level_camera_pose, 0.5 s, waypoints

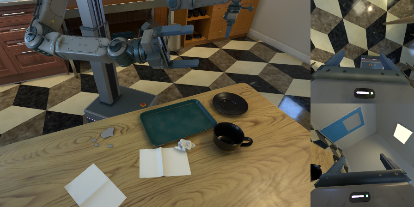R 91 212 452, 94 -19 -30, -28 -91 -32, 110. L 446 435 1139, 0 100 0, -41 0 -91, 110. Camera 1330, -1 67 75, 100 2 0
R523553363594481470472409468110 L611609535500600500459500409110

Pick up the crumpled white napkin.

R527591338565536432432486428110 L612609535
